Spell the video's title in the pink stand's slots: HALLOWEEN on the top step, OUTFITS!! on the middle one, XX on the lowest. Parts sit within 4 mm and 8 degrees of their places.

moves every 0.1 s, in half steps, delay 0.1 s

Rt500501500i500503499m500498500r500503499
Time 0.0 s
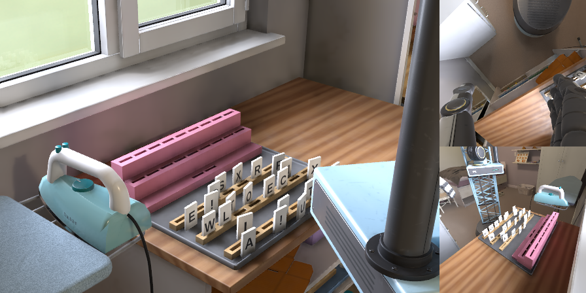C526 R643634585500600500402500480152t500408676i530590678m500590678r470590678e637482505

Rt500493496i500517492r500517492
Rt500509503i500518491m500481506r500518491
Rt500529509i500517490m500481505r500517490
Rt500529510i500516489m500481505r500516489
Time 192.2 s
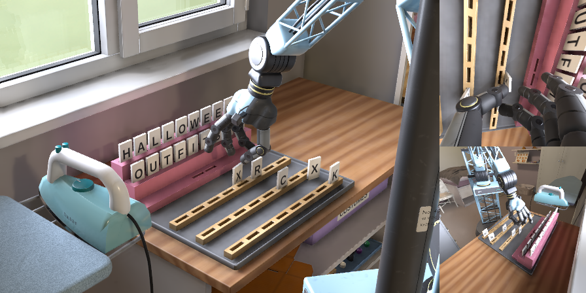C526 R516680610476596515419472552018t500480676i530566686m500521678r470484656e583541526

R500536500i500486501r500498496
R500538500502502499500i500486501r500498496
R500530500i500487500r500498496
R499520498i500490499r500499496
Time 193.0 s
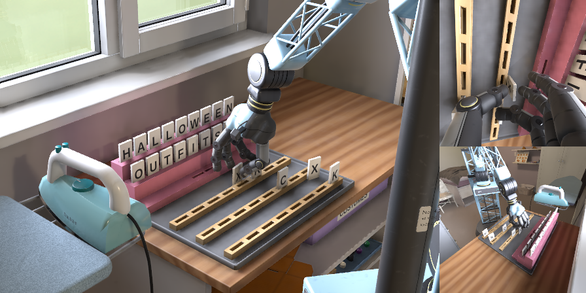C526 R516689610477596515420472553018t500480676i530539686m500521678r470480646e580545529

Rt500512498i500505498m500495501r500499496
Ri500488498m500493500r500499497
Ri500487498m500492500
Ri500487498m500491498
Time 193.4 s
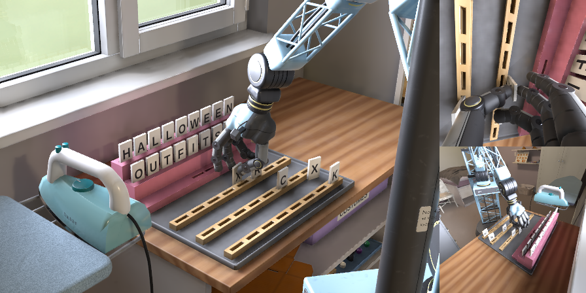C526 R516690610477596515420472553005t500489674i530533684m500516679r470479642e580545529

Rt500505499i500492497m500490497
Rt500507499i500495498
Rt500509497i500495497
Rt500510496i500495497
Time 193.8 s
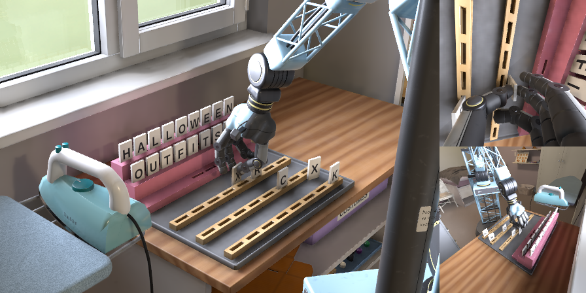C526 R516689610477596515420472553002t500490675i530522681m500515679r470479641e580545529

Rt500510496i500496498
hold
hold
R500484500
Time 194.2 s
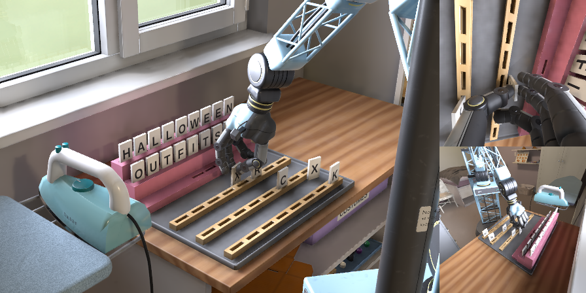C526 R516689610477596515420472553002t500492675i530517679m500517679r470479641e580545529

R501468502499500503500
R492446508502504510500
R480442515505510517500
R461456527508514525500
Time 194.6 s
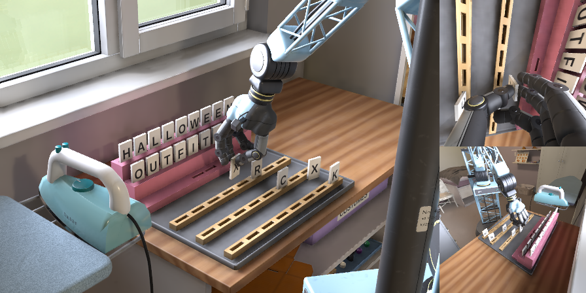C526 R515682611473595517422468554002t500492675i530517679m500517679r470479641e583543527

R450484536509514527500
R450512541507512521500
R456522534505508513500
R468524522503504507500
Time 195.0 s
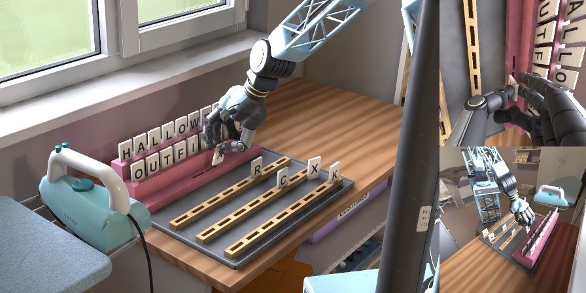C526 R505679618461589524433454559002t500492675i530517679m500517679r470479641e587544530

R484520513
R494510507
hold
hold
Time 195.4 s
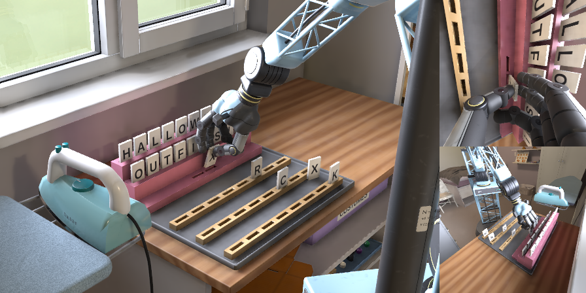C526 R502683621460588526435453559002t500492675i530517679m500517679r470479641e585548534

hold
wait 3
R500500500499500498500
R498502501495500493500
R497502499492500492500
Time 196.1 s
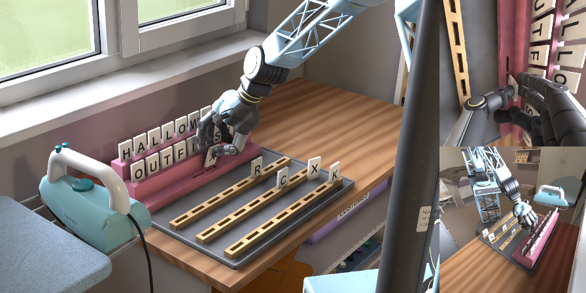C526 R502683621460588525434453559002t500492675i530517679m500517679r470479641e585548534

R498504501
R501506502499500498500
R503508501
R500510500
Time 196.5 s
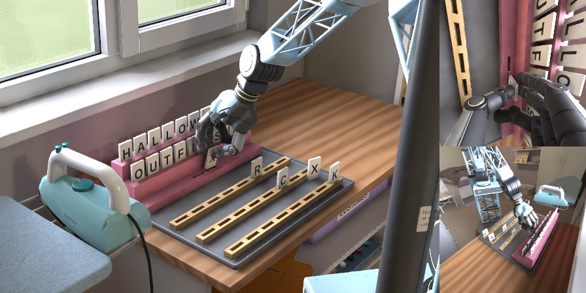C526 R501684621463590523433457560002t500492675i530517679m500517679r470479641e582549534

R503508501
R499508503498500496500
R494510502498500490500
R491510499499500487500
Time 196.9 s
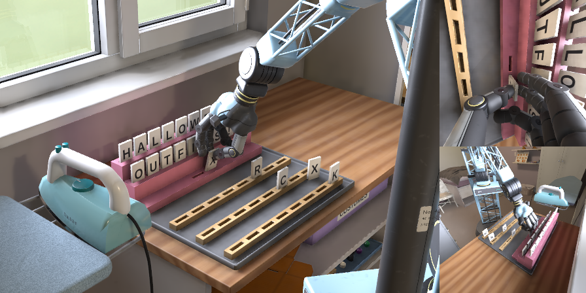C526 R502685621464591522432459561002t500492675i530517679m500517679r470479641e581550534

R491508499501502487500
R493506499502502488500
R493504499501502491500
R497502499500500496500
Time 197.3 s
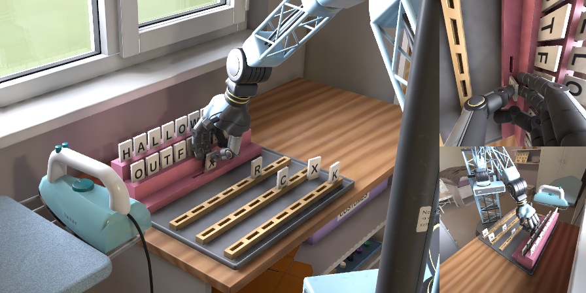C526 R500687621472593522429464561002t500492675i530517679m500517679r470479641e572550532

hold
hold
Rt500491500m500502500
Rt500492499m500504500
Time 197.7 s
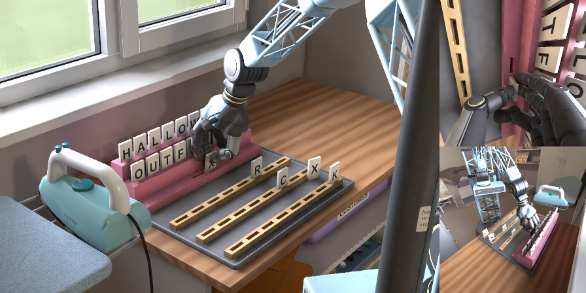C526 R500687621473594522429465561002t500492675i530517679m500517679r470479641e570550532

Rt500493498m500506500
Rt500494500m500504500
Rm500501500
Rt500498502m500499500
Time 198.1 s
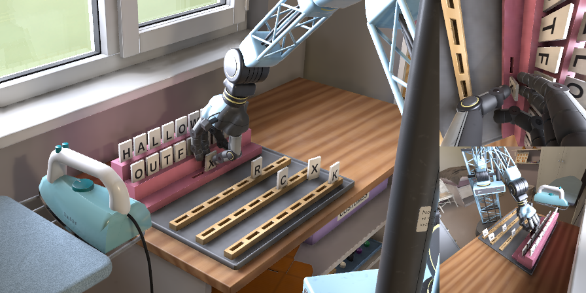C526 R500687621473594522429465561014t500483674i530517679m500521679r470479641e570550532

Rm500497500
Rt500501501m500497500
Rt500499501m500499500
Rm500501499
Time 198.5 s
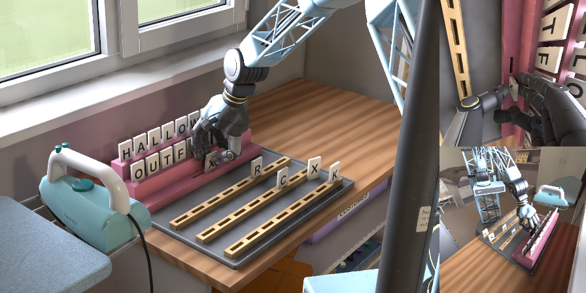C526 R500687621473594523429465561014t500482676i530517679m500519679r470479641e570550532

Rt500499500m500502499
Rm500501500
R500498500
R500484500t500499500
R507468501t500498500m500500499
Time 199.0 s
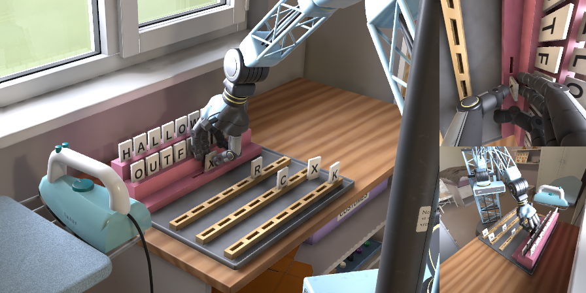C526 R500687621473594522429465561016t500481676i530517679m500520679r470479641e570550532

R538458502500502500500
R574460500499504498500
R601468499497510497500
R610478499494514496500
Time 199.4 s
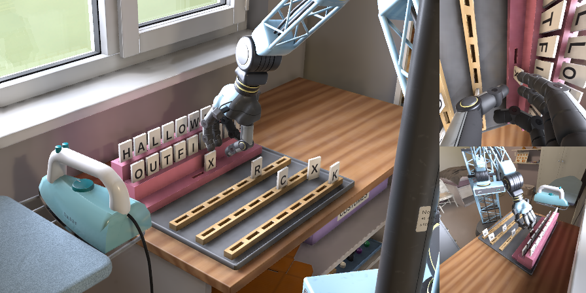C526 R510679621475594523430466562017t500480676i530517679m500520678r470479641e575545528

R615486500491518495500
R617490501492522492500
R617492501492522492500
R615496500492522492500
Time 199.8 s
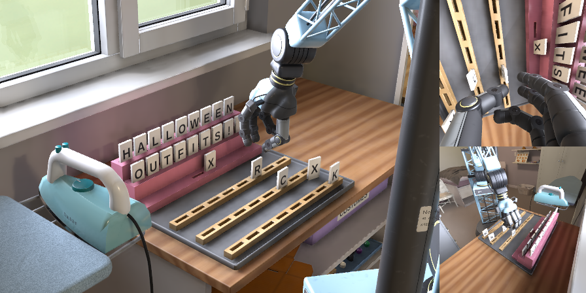C526 R533676621481596522438471573018t500479676i530517679m500520678r470479641e584540524

R616500502493518494500
R608504500494514496500
R593510500497508497500
R574514500
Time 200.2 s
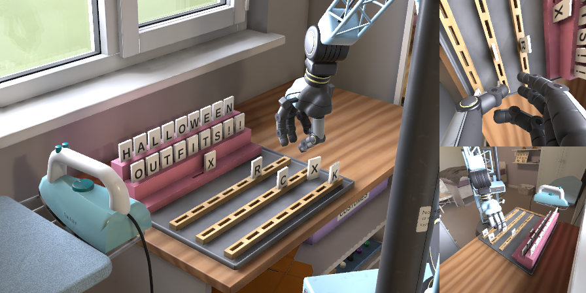C526 R557677621486597519446476581018t500479676i530517679m500520678r470479641e591537522

R548516500
R528516499
hold
R502504499
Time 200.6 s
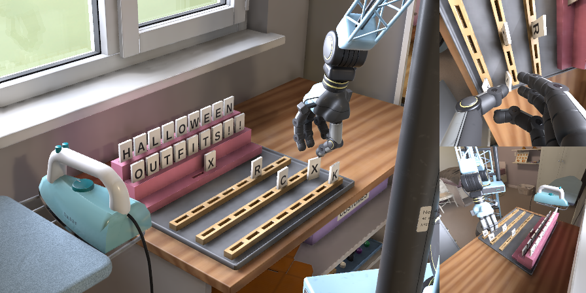C526 R566680621487597519447477581018t500479676i530517679m500520678r470479641e596537523

hold
hold
hold
Ri500505499
hold
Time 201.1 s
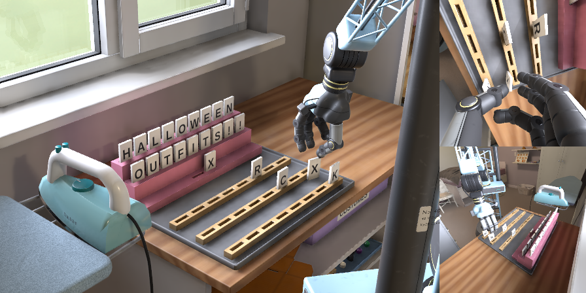C526 R566680621487597519446477581018t500479676i530517679m500520678r470479641e596538523

hold
Ri500502500
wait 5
R500512500
R500526500
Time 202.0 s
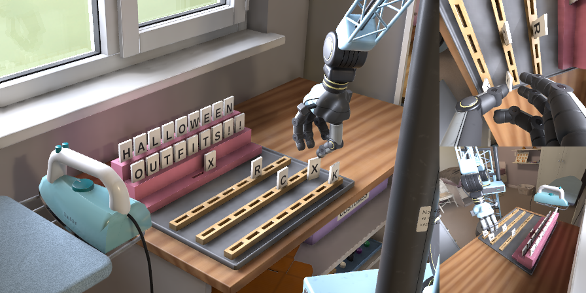C526 R566680621487597519447477581018t500479676i530522678m500520678r470479641e596538523

R500538500499502498500
R499536498
R498530496
R500520500500502500500
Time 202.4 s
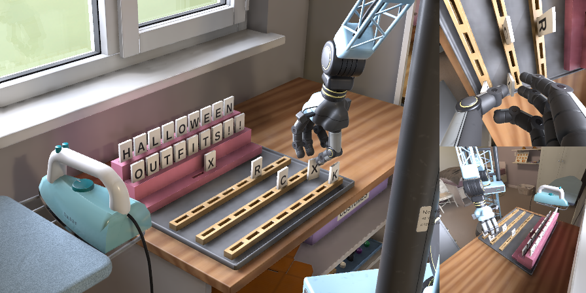C526 R565687621488597519447478582018t500479676i530522678m500520678r470479641e595540526

R500510500
hold
hold
hold
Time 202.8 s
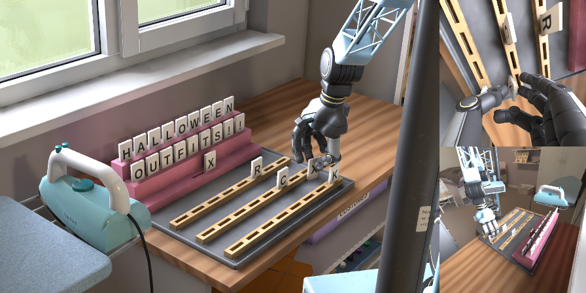C526 R565689621488597519448478582018t500479676i530522678m500520678r470479641e594542528

Rt500512498i500495500m500493500
hold
Rm500493500
Rt500505499m500492498
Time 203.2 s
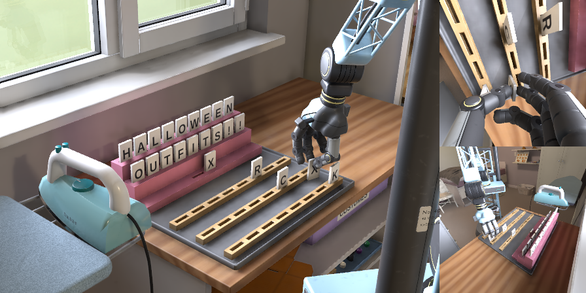C526 R565689621488597519448478582004t500488674i530518678m500515678r470479641e594542528

Rt500507499m500491498
Rt500509498
Rt500511497
Rt500512495m500491497
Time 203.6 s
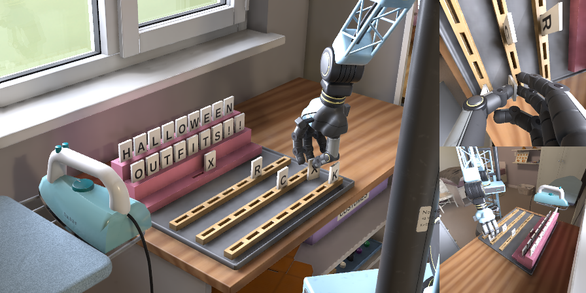C526 R565689621488597519448478582002t500490675i530517678m500515679r470479641e594541528

hold
Rt500510494
hold
hold
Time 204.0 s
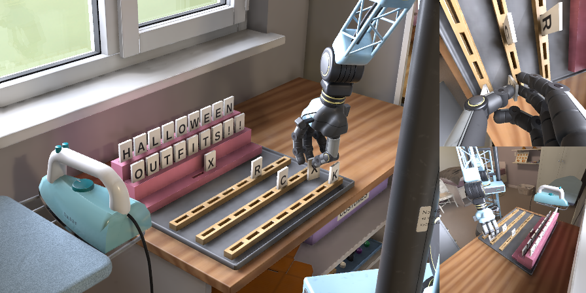C526 R565689621488597519448478582001t500492674i530517678m500517680r470479641e594542528

R500484500
R498464501
R488440498e488474466
R472428494502498499500e483468459
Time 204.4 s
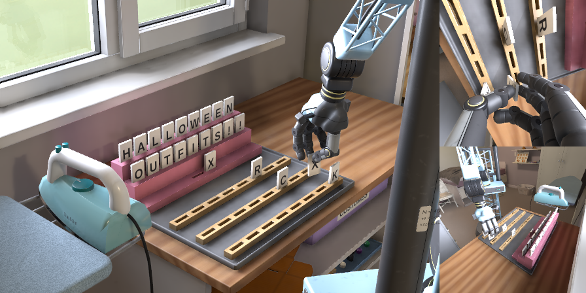C526 R565685621488597519448478582001t500493674i530517678m500517680r470479641e594540526

R443434487503494503500e482470462
R420448484505490507500
R405466479506488510500
R398478480507486512500
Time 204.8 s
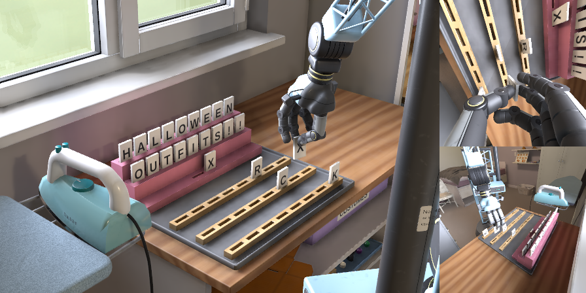C526 R552672618485596521445474579001t500493674i530517678m500517680r470479641e591534518

R396488479508482514500
R395496481509482516500
R395502481509482516500
R395506483509482516500
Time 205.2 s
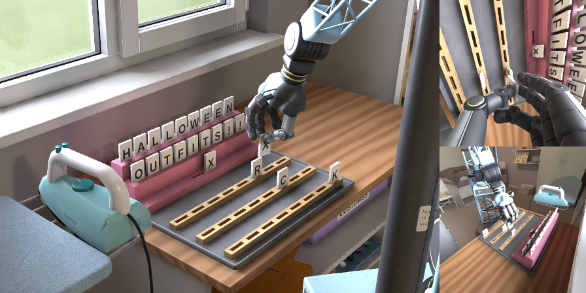C526 R531670614473593524439464570001t500493674i530517678m500517680r470479641e589533517

R396514485508482514500
R397522487508486514500
R400528490506490510500
R408534493505494507500
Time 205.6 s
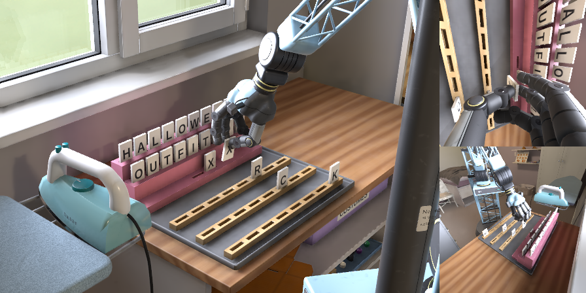C526 R509673611462589526435455561001t500493674i530517678m500517680r470479641e587537521

R428536498502496504500
R447536503
R470530506
R484524504
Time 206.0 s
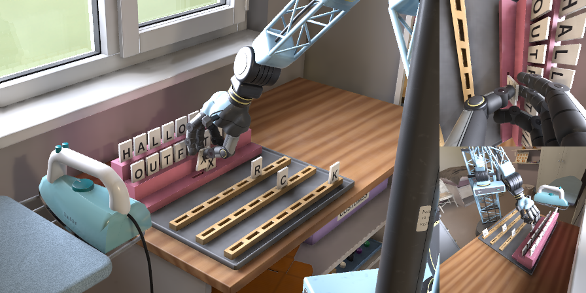C526 R495681611460588525434453559001t500493674i530517678m500517680r470479641e579543527

hold
hold
hold
hold
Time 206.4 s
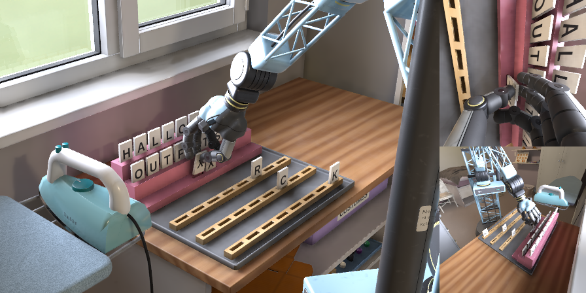C526 R494683612460588526435453559001t500493674i530517678m500517680r470479641e577545529

hold
R500500500
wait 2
R500500500503500503500
R502502499507500506500
R504504498505502507500
R501504497
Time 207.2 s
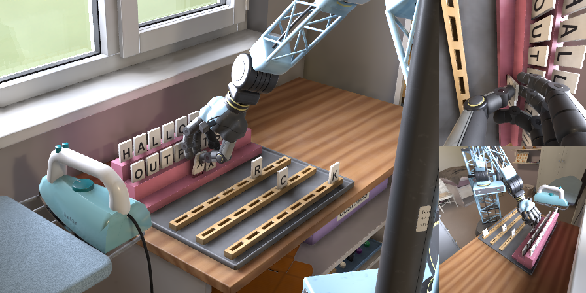C526 R494683612458586528435450558001t500493674i530517678m500517680r470479641e579545529

R500506500
R501510502
R502510504
R502508504
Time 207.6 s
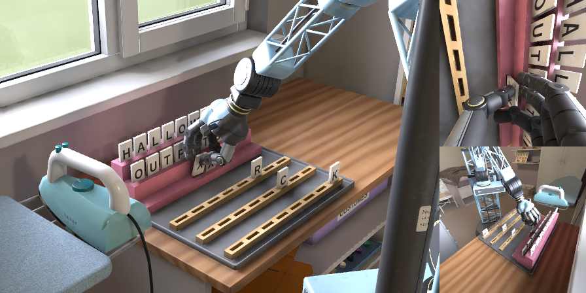C526 R494684612457585529437449558001t500493674i530517678m500517680r470479641e580546530

R498508501500500496500
R494510500498500490500
R489508500498500486500
R491508499501502487500
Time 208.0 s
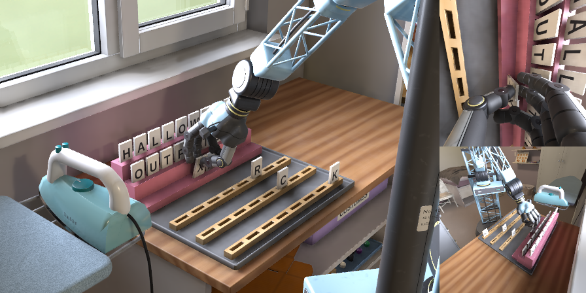C526 R494686612459587528435451558001t500493674i530517678m500517680r470479641e577546530

R493506499502502488500
hold
R500500500500500496500
hold
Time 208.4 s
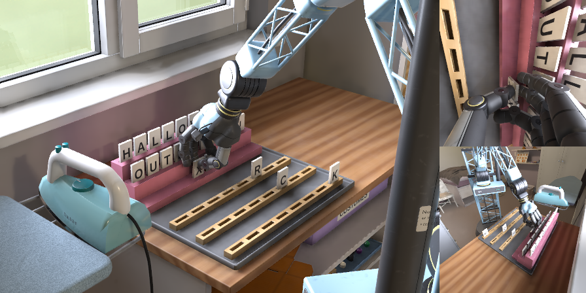C526 R492688612466590529432456559001t500493674i530517678m500517680r470479641e567546527

R499500498
Rt500487502m500499500
R500500500t500488501
Rt500489501
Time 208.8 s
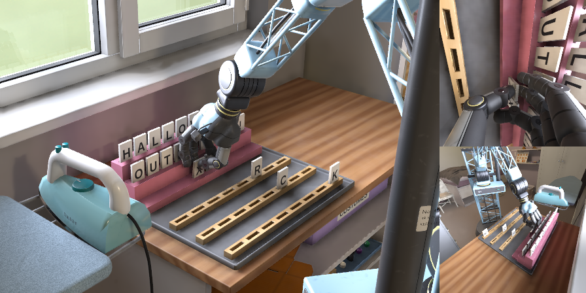C526 R492688612467590529432456558003t500491674i530517678m500518680r470479641e566546526

Rt500491501
Rt500497501
Rt500500501m500498499
Rt500502500
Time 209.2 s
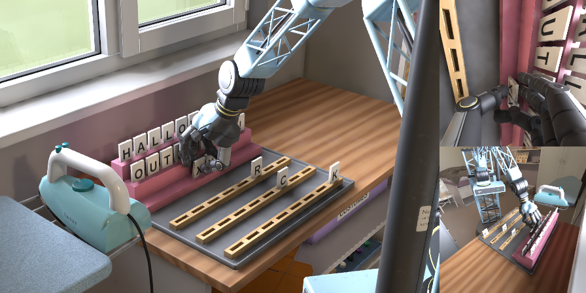C526 R492688612467590529432456558015t500480676i530517678m500518680r470479641e566546526

Rm500497498
hold
Rm500496499
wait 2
R502482499m500496500
R504462498
R511434491
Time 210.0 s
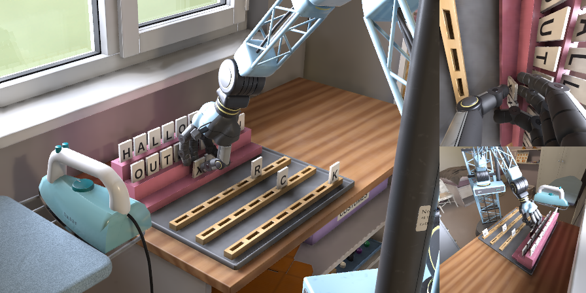C526 R492686612467590529432456558013t500481675i530517678m500517680r470479641e566546526

R520416481m500498499
R532406472t500499500m500503499
R541408463m500505499
R543424463m500505499
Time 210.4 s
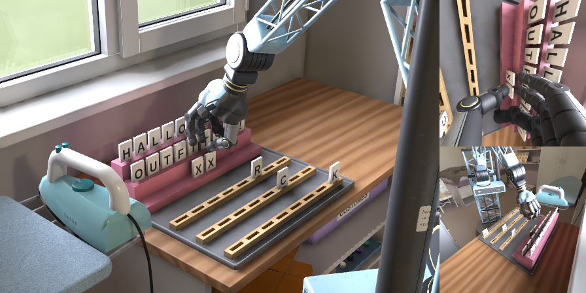C526 R497669608467590529432456558012t500481675i530517678m500515679r470479641e572536516

R540442466t500499500m500504499
R530464474
R521480483
R511492491
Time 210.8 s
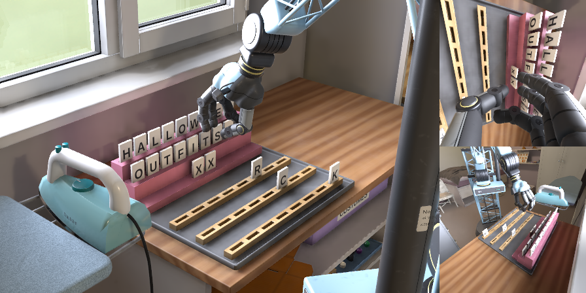C526 R505658601467590529432456558017t500480675i530517678m500520678r470479641e580528505

hold
hold
hold
Rt500486501m500508500
Rt500485502m500509501
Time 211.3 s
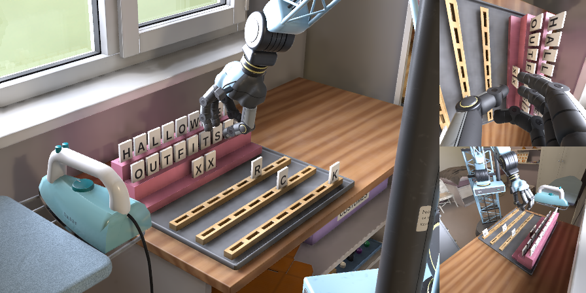C526 R505658600467590529432456558017t500480675i530517678m500520678r470479641e581527504

Rt500485501m500509501
Rt500485501m500509501
Rt500486499m500509500
Rt500486499m500509500
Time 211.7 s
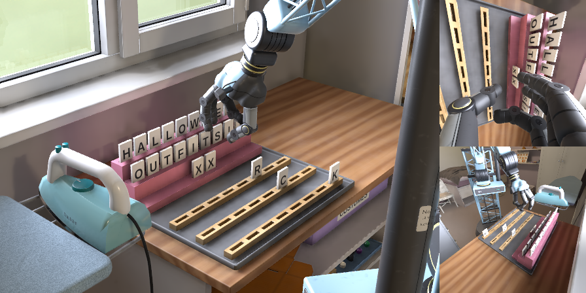C526 R505658600467590529432456558044t500463677i530517678m500531679r470479641e581527504

Rt500489499m500509500
Rm500509500
Rm500509500
Rm500509499
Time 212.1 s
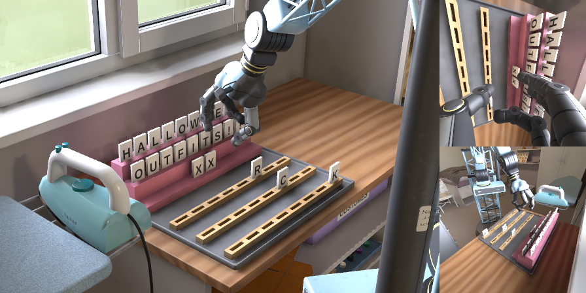C526 R505658600467590529432456558069t500450676i530517678m500542679r470479641e581527504

hold
Rt500499500
Ri500507500r500505507
Ri500508501r500507508
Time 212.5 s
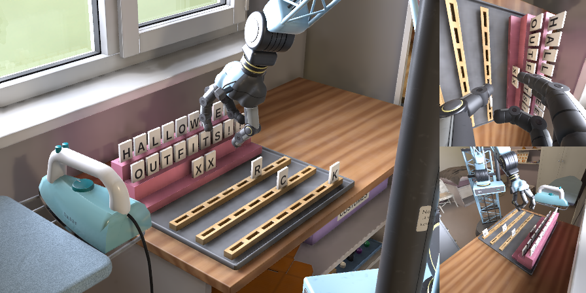C526 R505658600467590529432456558079t500448676i530517678m500550678r470479641e581527504

Ri500509501r500508508
Ri500509501r500508508
Ri500509501r500508508
Ri500509500r500509507
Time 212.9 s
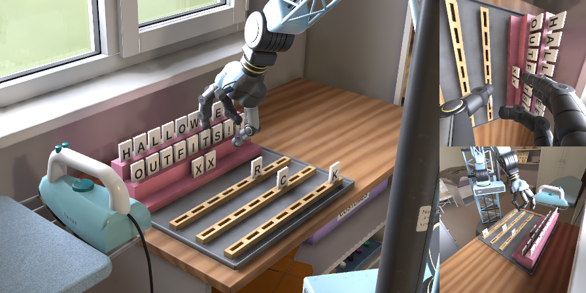C526 R505658600467590529432456558080t500448676i530527679m500551678r470487651e581527504

Ri500509500r500509507
Ri500509500r500509507
Ri500509500r500510506
Ri500509500r500510506
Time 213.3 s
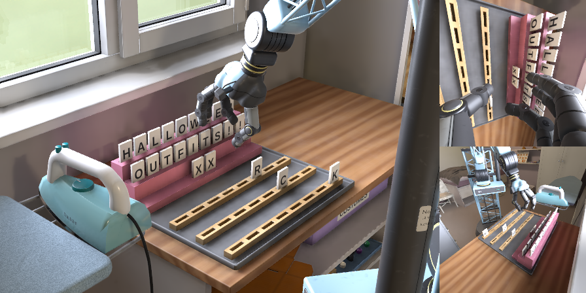C526 R505658600467590529432456558080t500448676i530538679m500551678r470498660e581527504

Ri500509499r500510506
Ri500507499r500511505
Rr500511505
Rr500511505
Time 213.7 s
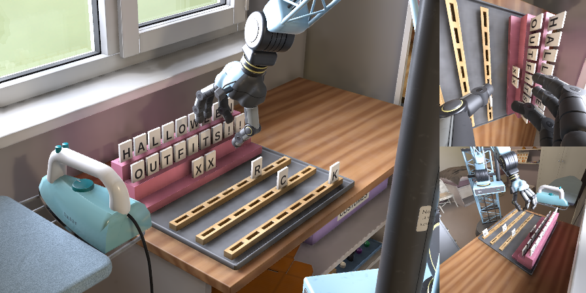C526 R505658600467590529432456558080t500448676i530548678m500551678r470510668e581527504

Ri500501500r500511504
Rr500512504
Rr500512503
Rr500512503
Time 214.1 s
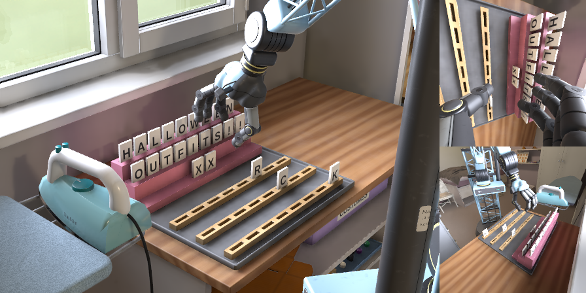C526 R505658600467590529432456558080t500448676i530550678m500551678r470524673e581527504

Rr500512502
Rr500512502
Rr500513502
Rr500511501
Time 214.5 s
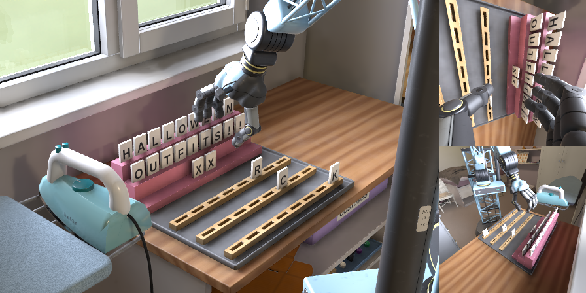C526 R505658600467590529432456558080t500448676i530550678m500551678r470539677e581527504

Rr500508501
hold
hold
hold
